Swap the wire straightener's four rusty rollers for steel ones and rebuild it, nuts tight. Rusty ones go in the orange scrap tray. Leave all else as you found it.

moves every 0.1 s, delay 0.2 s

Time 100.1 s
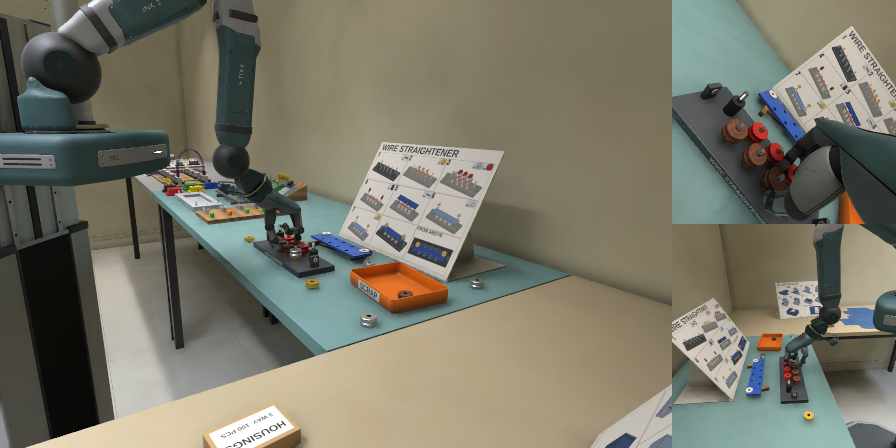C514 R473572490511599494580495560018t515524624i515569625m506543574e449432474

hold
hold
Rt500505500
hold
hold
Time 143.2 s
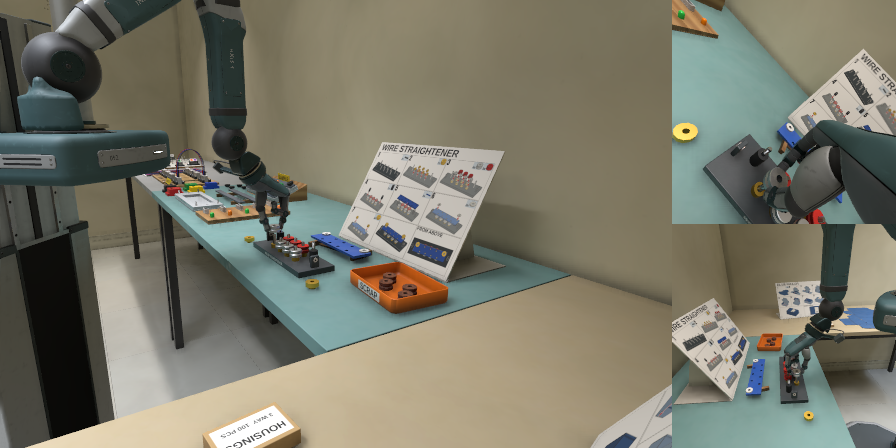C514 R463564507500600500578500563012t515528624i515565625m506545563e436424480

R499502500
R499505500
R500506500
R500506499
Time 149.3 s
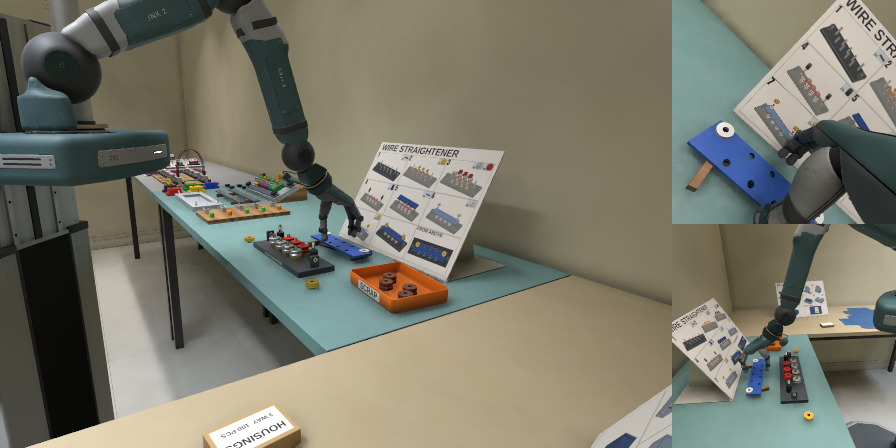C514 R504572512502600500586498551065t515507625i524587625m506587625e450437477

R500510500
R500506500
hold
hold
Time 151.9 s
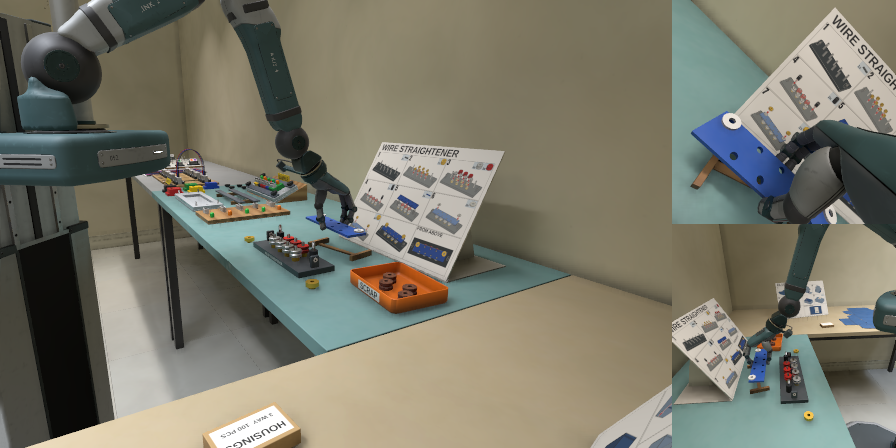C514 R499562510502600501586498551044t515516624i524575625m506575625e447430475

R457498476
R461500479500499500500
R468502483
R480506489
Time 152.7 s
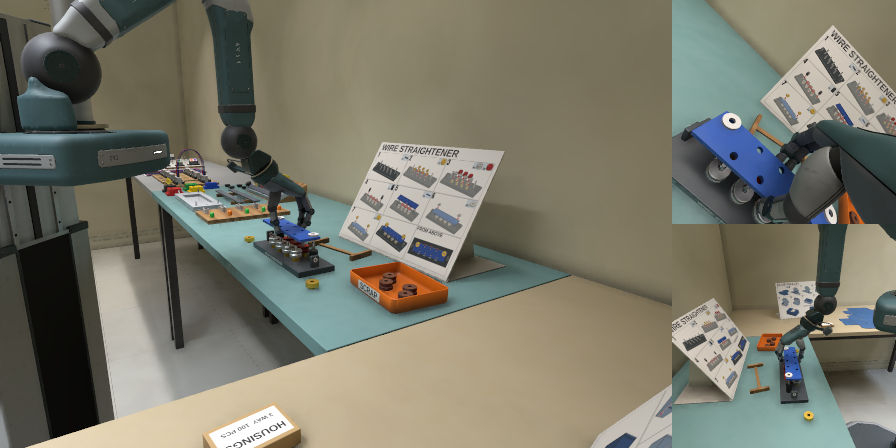C514 R474563496502600501586498552044t515516624i524575625m506575625e441423472

hold
R501501500
R502502501
R501502500
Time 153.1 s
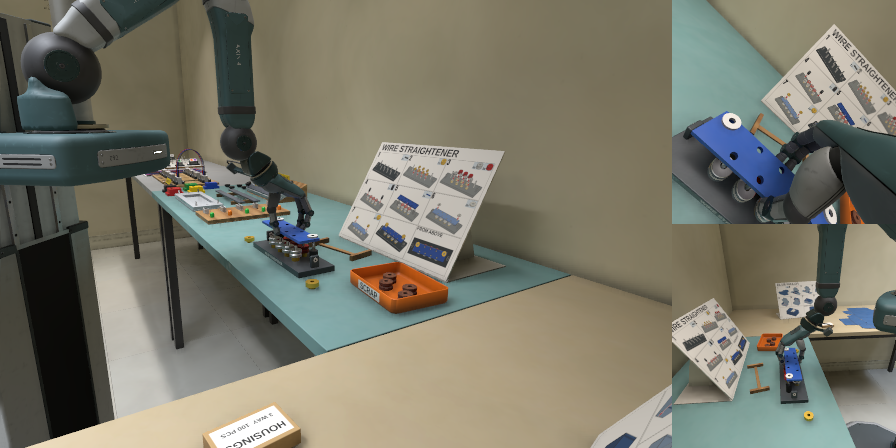C514 R474563496502600501586498552044t515516624i524575625m506575625e442423472

R500502500
R500503500
R500503500
R500502500
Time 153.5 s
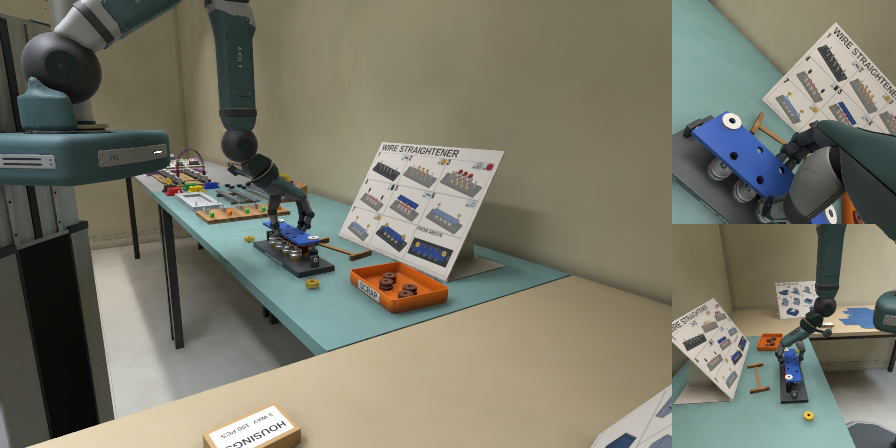C514 R474564496502600501586498552044t515516624i524575625m506575625e442424473

hold
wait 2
R500501500
R500503500
R500504499
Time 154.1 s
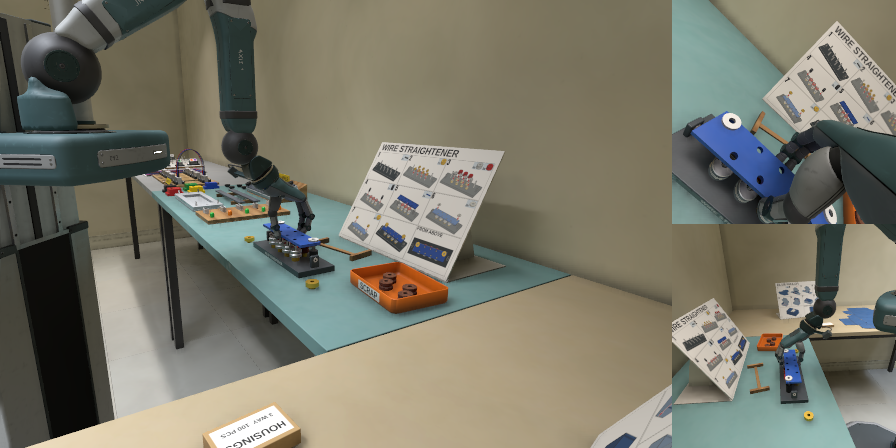C514 R474565496502600501586498552044t515516624i524575625m506575625e443425473

R500504499
R500504500
R500504500
R499505500500499499500
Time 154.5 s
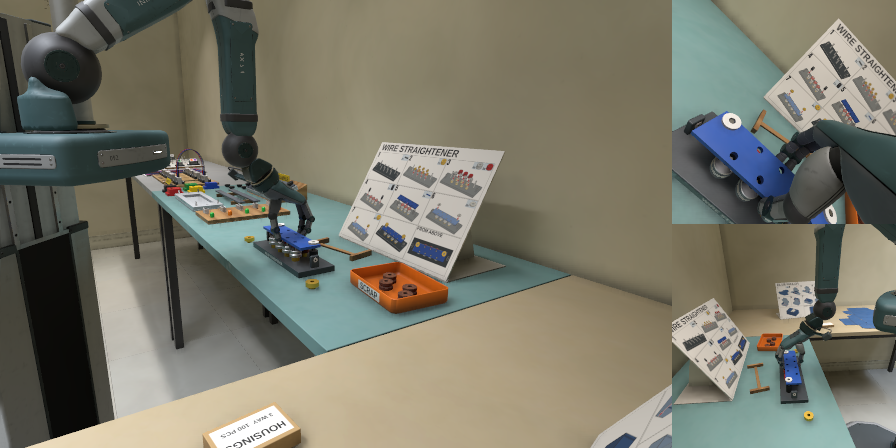C514 R474567496502600501586498552044t515516624i524575625m506575625e444427474

R499505499502500496500
R499503499503500496500
hold
hold
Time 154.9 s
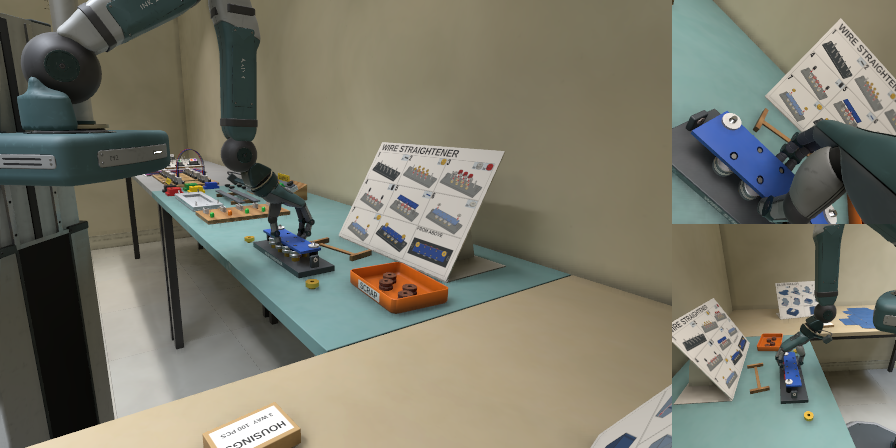C514 R474569496505600502585495552044t516516624i524575625m506575625e446430475

R500500500500500500500
hold
Rt500515498i499492499m500492498
Rt500501500i500500501m500499500
Rt500498500i500502500m500502500
Rt500496500i500504500m500504500
Rt500491499i500510499m500510499
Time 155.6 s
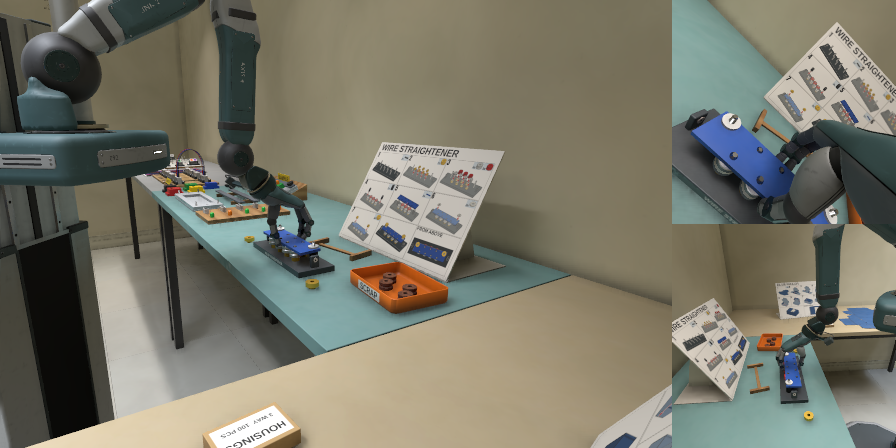C514 R474569496507600503585493552046t515515625i524575626m506575626e447431475

Ri500510500m500510500
Rt500496500i500506500m500506500
hold
R500496500500500501500t500501501
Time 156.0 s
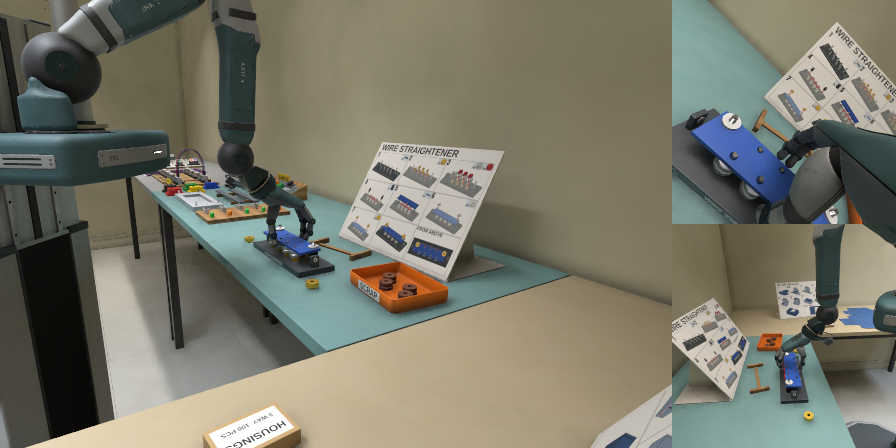C514 R474569496507600503585493552062t515507624i524584625m506584625e447431475

R500489500499500503500t500501500
R501484500498501504500
R501482500498501504500
R501486500498500503500
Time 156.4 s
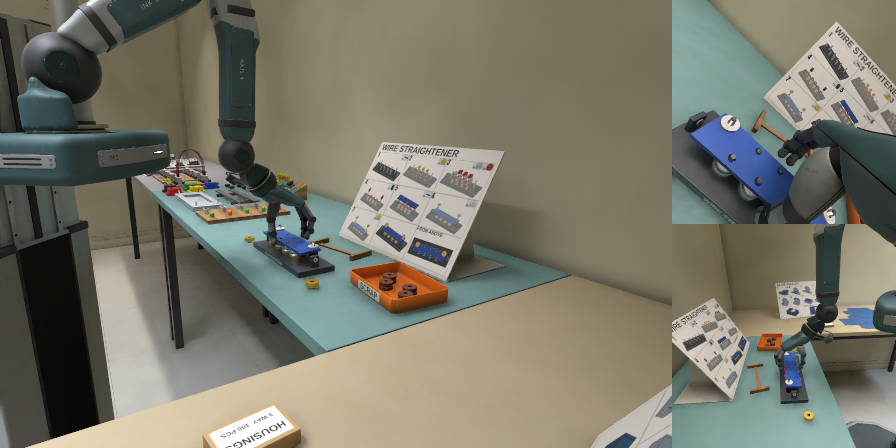C514 R474567496505600502585495552065t515507625i524586626m506586625e445428474

R500493500499500502500
hold
hold
hold
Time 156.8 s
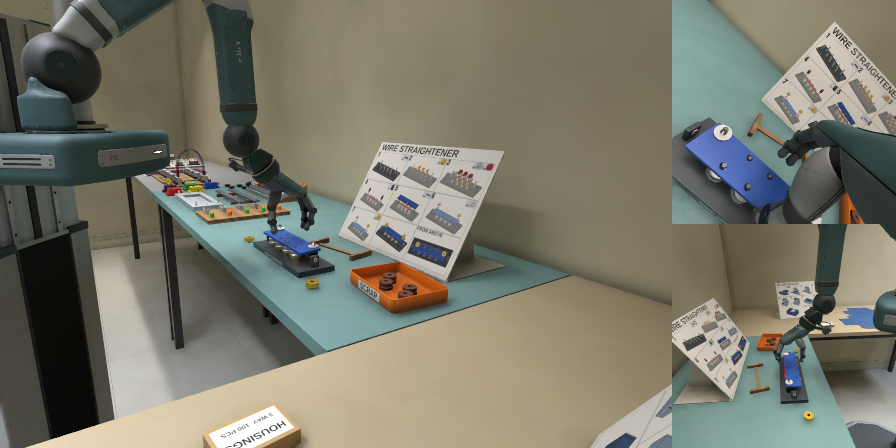C514 R474562496500600500586500551064t515507624i524586626m506586625e441422472

Rt500498500i499503500m500495498
Rt500492501i496509501m499478490
Rt500485500i494515499m499465472
Rt500484499i493515498m500466460
Rt500489498m502480462
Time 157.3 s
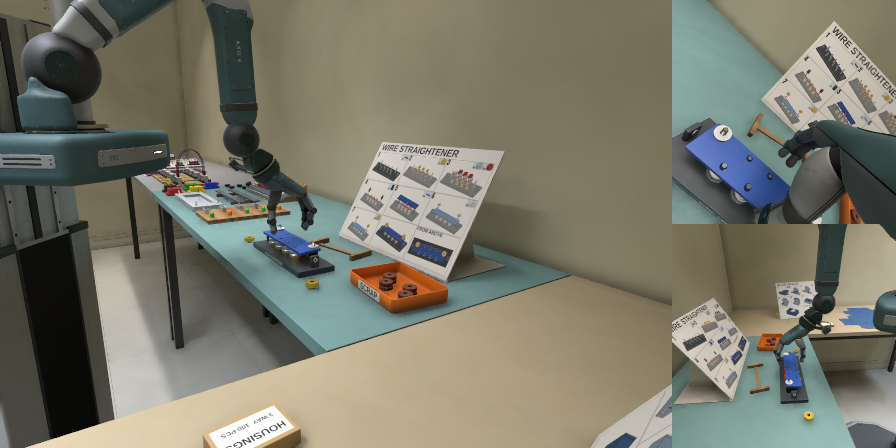C514 R474562496500600500586500551065t515505625i523590626m506578622e441422472

hold
hold
Ri499500500m500500496
R499499501t500510501i499495501m500500498
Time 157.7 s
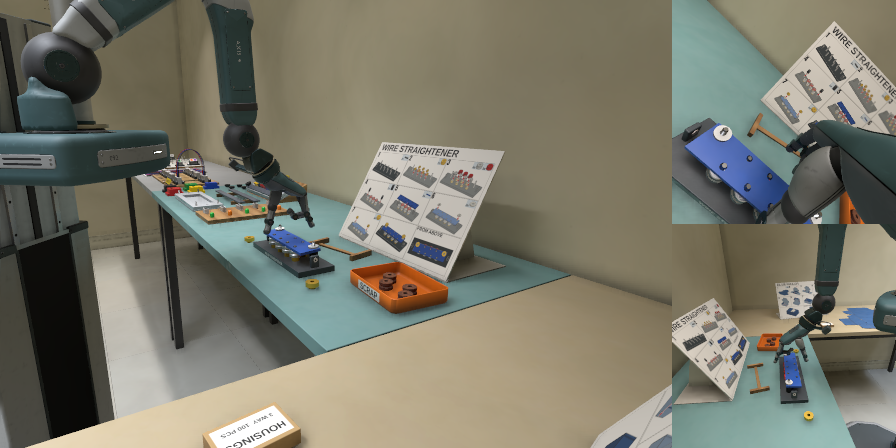C514 R474562496500600500586500551071t515489623i516605624m506544578e441422472

R497495503500499500500t500516501i499489501
R493492508500497500500t500515501i500487501
R483493518500493500500t500512500i500487500
R474497527500490500500t500513500i500488500
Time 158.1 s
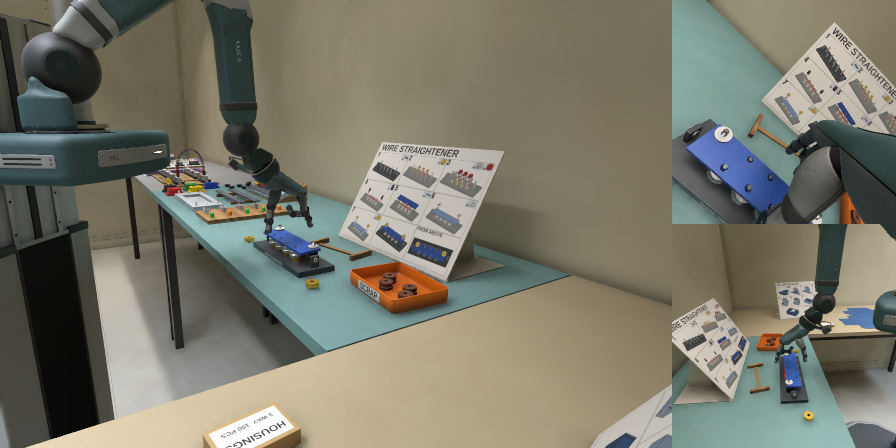C514 R474561497500600500586500552059t515497624i515599625m506544574e440421472

R469500534500488500500t500513500i500488500
R466500537500487500500t500506500i500488500
R465500538500486500500t500503500i500495500
R465500538500486500500t500502500i500496500
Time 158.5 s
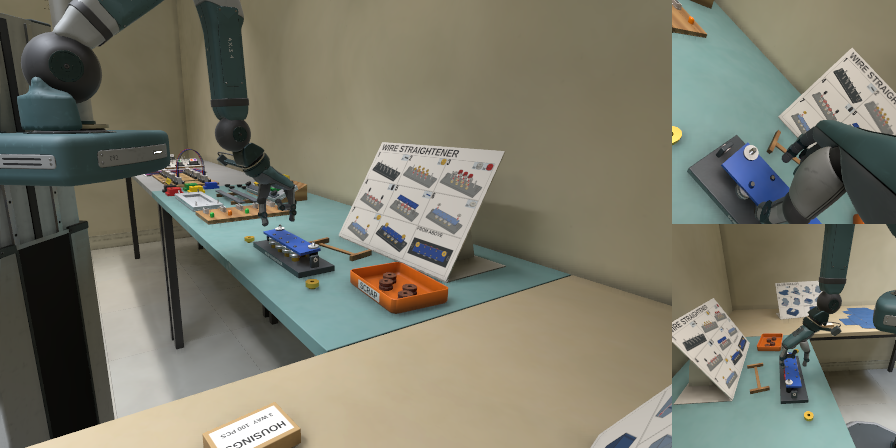C514 R465559507500600500578500563035t515513624i515583625m506544574e434420477

R465501538500487500500
R465503536501487501500t500501500i500497500
R471513530501490500500t501510498i501488498m500500498
R479523521500493500500t500505499i500495499m500500499
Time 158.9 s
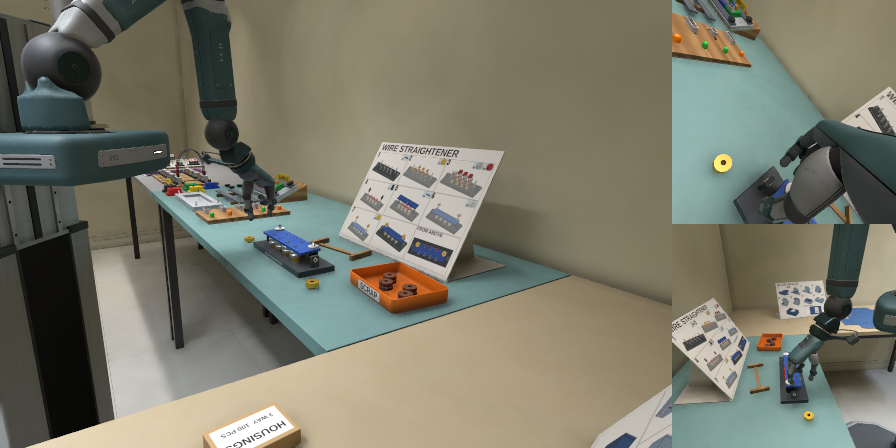C514 R453560521500600499565500576029t515517624i515576625m506544574e426420487

R488525512500496501500t500499500i500503500m500500501
R495520505
R498511501m500500501
hold
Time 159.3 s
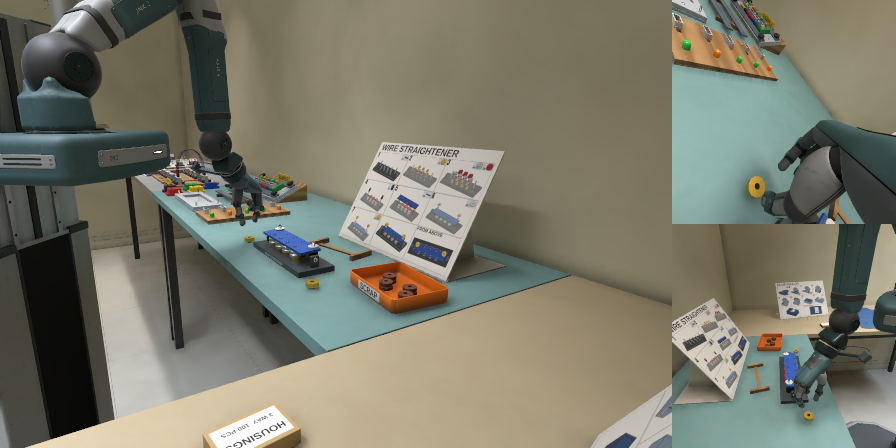C514 R442567532500600499554501584020t515522624i515570624m506543573e423427496

hold
hold
R500508500t500504500i500498500
R500516500t501513498i501489498m500500498
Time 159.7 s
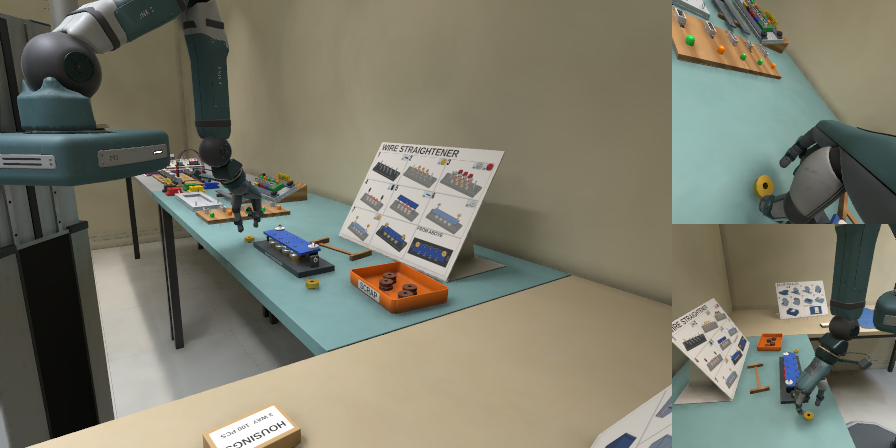C514 R442570532500600500554500584026t515518624i515575625m506543574e424430498

R500519500t500505500i500496500m500500499
R500516500t500498501i500502501m500500501
R500510499i499505501m500500501
hold
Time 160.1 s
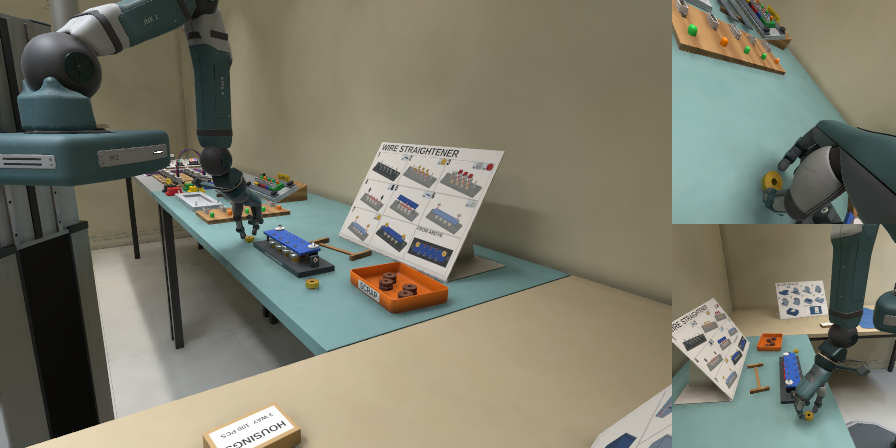C514 R442577532500600500554501584016t516526624i516569624m506543573e426435501

Rt500498500
hold
Rt500507499i500496500
Rt500506499
Rt500505500i500496500
Rt500503500i500496500
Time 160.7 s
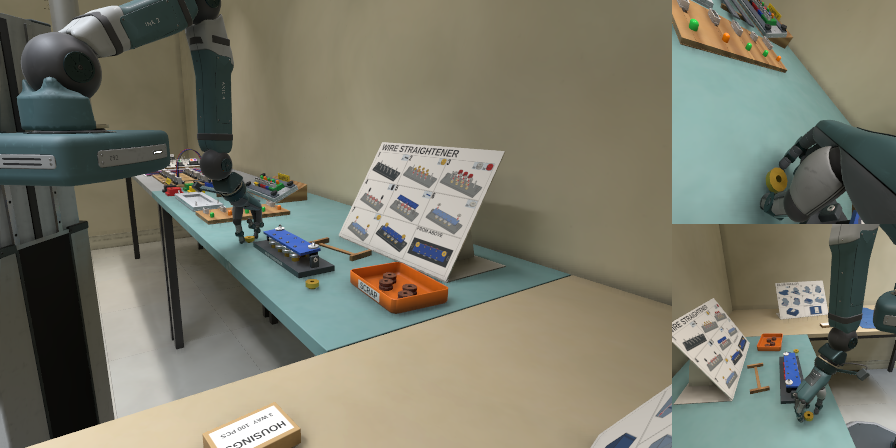C514 R442578532500600500554500584021t515522625i515572625m506543574e427437502

Rt500503500i500496500
Rt500504500i500496500
Ri500496500
Rt500501500i500498500
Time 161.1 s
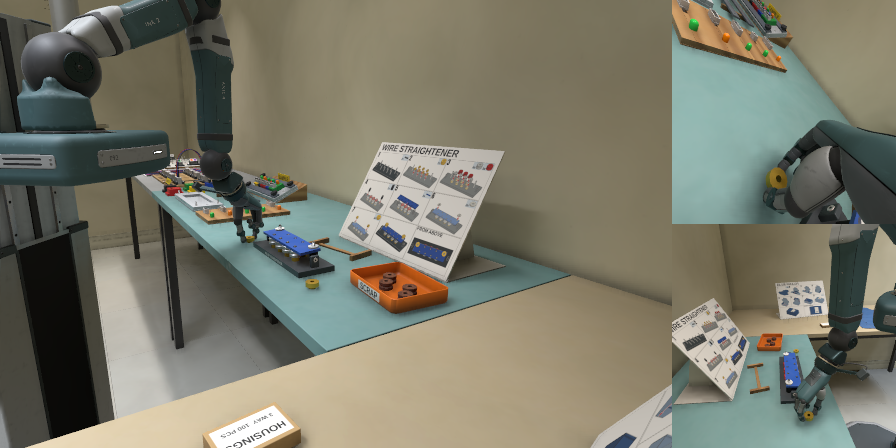C514 R442578532500600500554500584013t515528624i515567625m507543574e427437502

R500500500t500504499i501495499m500500499
Rt500508497i501491497m500500497
R500499500t500509497i501490497
R500492500t501510497i501490497m500500497
R500483500m500500497
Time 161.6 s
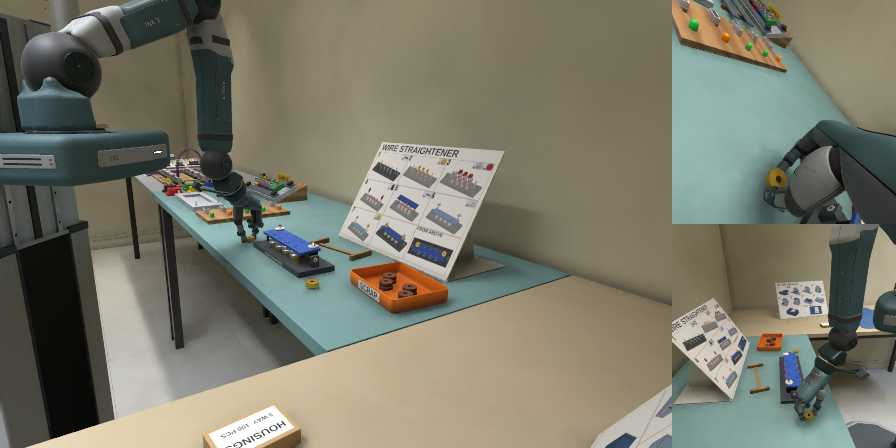C514 R442578532500600500554500584011t515529624i515565625m507543572e427437502

R501473499m500500497
R504466497500501500500m500500497
R511464493500503500500
R519467488500506500500m500500497
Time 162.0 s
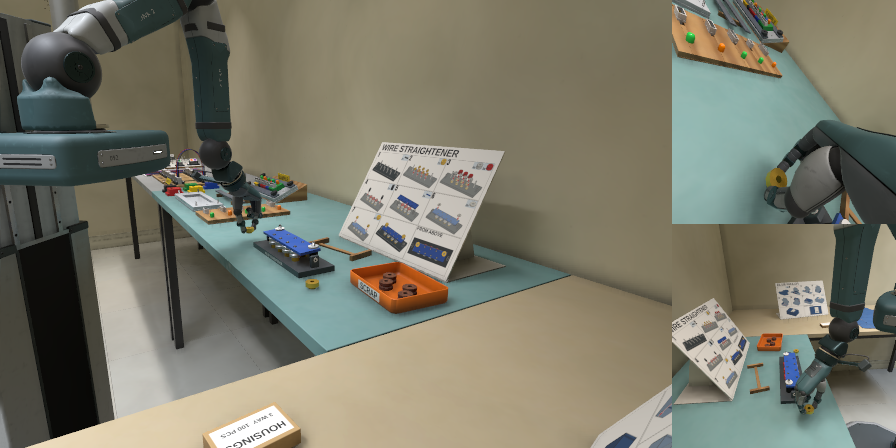C514 R442570532500600500555500584010t515529624i515565625m507544569e425431499

R530477483500509500500
R538488478500511500500t501510498m500500497
R541496476500512500500
R538501477500511500500
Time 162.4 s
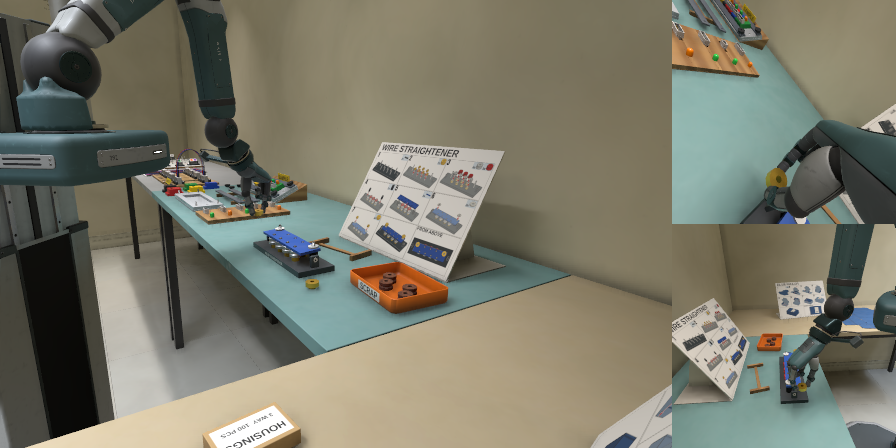C514 R450558527500600500561500579010t515529624i515565625m507544566e424420488

R527507483500508500500m500501498
R515512490
R507509496
hold
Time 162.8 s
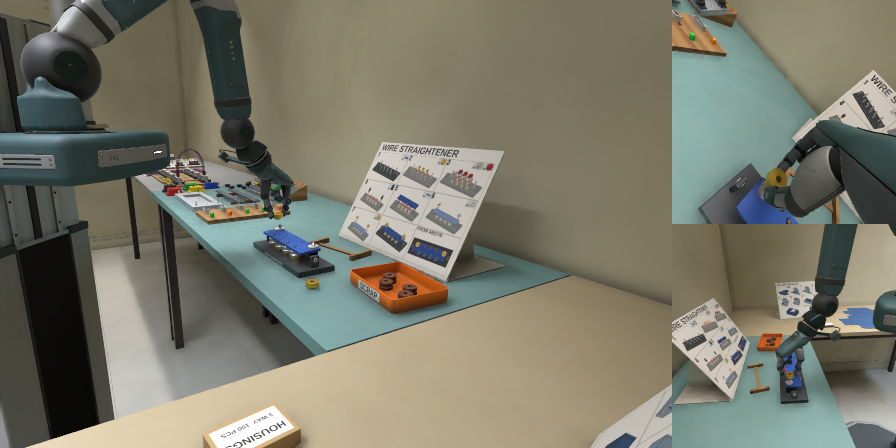C514 R464559518500600500573500568011t515529624i515565625m507544563e431420482

R501500498500500500500
hold
R500500500
hold
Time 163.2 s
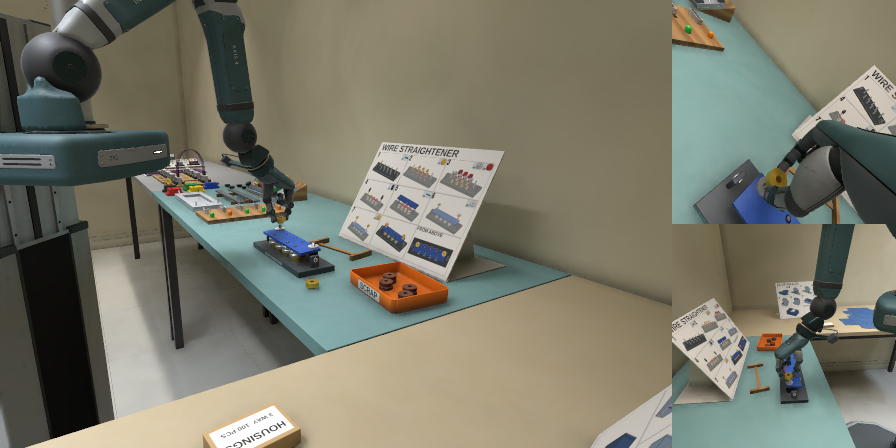C514 R466561518500600500573500568011t515529624i515565625m507545563e433422483

R499501500
R499503499
R500505499
R500505500
R500505500
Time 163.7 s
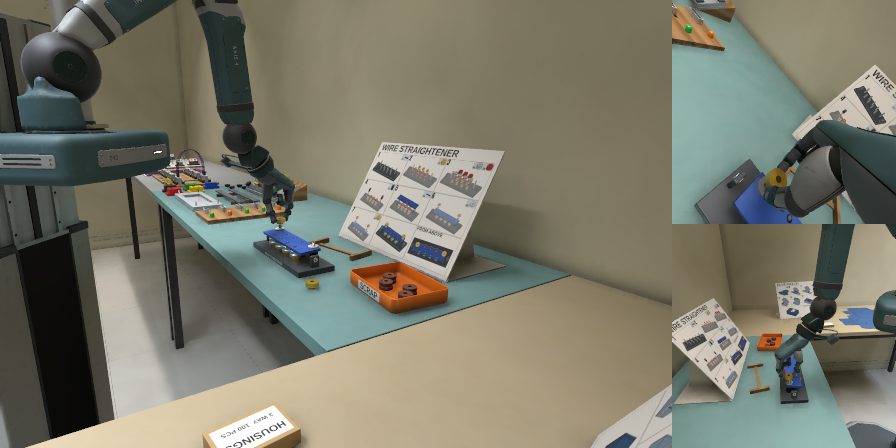C514 R465562518500600500573500568011t515529624i515565625m507545563e433423483

R500503500
hold
hold
R500501500t500506499i501495499
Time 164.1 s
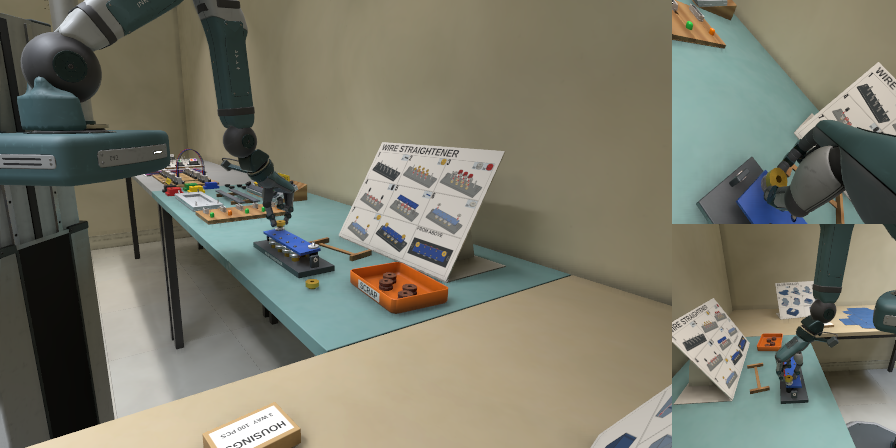C514 R465564518500600500573500568011t515529624i515565625m507545563e434424484

Rt500501500i500499500
Rt500498500i500502500
Rt500496500i500504500
Rt500491500i500509500m500499502
Rt500491500m500499506
Rt500494500m500499509
Rm500499507
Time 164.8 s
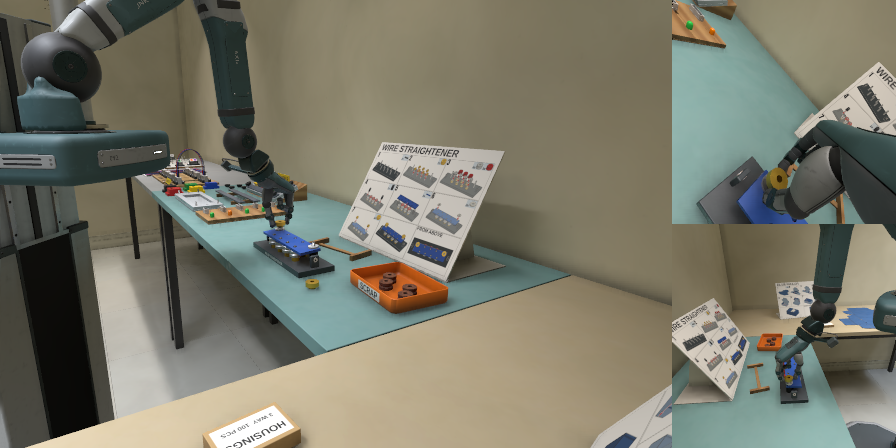C514 R465564518500600500573500568018t515524624i515570625m507544563e434425484

Rm499500505
Rm499501503
hold
hold
